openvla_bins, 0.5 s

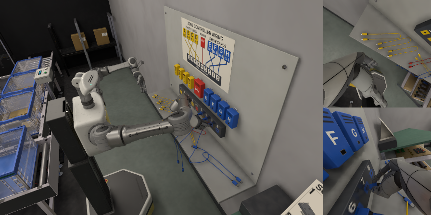R 296 115 1322, 80 32 51, 24 60 -76, 0, tips 17 40 134, 26 63 136, 7 48 68, -11 47 60. L -166 -174 1688, 15 85 -51, -33 -44 -84, 104, tips 9 10 133, 25 -112 135, 6 -113 135, -11 -113 131. Base. Camera 1856, -10 -79 -60

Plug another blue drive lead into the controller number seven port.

129 127 128 128 128 128 0 138 141 119 131 115 117 128 128 128 128 128 128 128 128 128 128 128 128 255 128 128 128 128 128 128 128 128 128 128 128 128 128 128 128
